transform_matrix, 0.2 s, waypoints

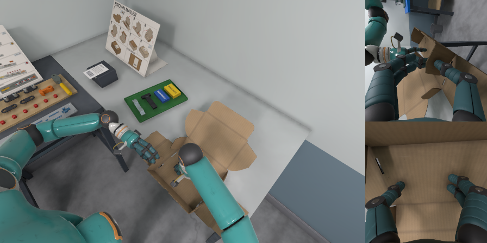R 469 -20 19, 8 2 -100, 0 100 2, 88, tips 0 -53 146, 12 52 147, -12 51 146. L 408 119 80, 12 -93 -34, -4 33 -94, 36, tips 0 25 143, 12 -28 145, -12 -28 145. Base. Camera 240 -182 759, 44 41 -80, 70 -72 2
right matrix: -0.997 0.004 0.076 0.469 0.005 1.000 0.015 -0.020 -0.076 0.015 -0.997 0.019; gripper: 0.088; thumb: 0.000 -0.053 0.146; index: 0.012 0.052 0.147; middle: -0.012 0.051 0.146
left matrix: -0.992 -0.036 0.118 0.408 -0.123 0.333 -0.935 0.119 -0.005 -0.942 -0.335 0.080; gripper: 0.036; thumb: 0.000 0.025 0.143; index: 0.012 -0.028 0.145; middle: -0.012 -0.028 0.145
base: 0.000 0.000 0.000

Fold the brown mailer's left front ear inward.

right matrix: -0.998 0.004 0.068 0.468 0.006 1.000 0.025 -0.020 -0.068 0.026 -0.997 0.010; thumb: 0.000 -0.051 0.145; index: 0.012 0.056 0.147; middle: -0.012 0.052 0.146
left matrix: -0.992 -0.037 0.120 0.407 -0.125 0.332 -0.935 0.070 -0.005 -0.943 -0.334 0.069; gripper: 0.052; thumb: 0.000 0.038 0.146; index: 0.012 -0.032 0.147; middle: -0.012 -0.032 0.147
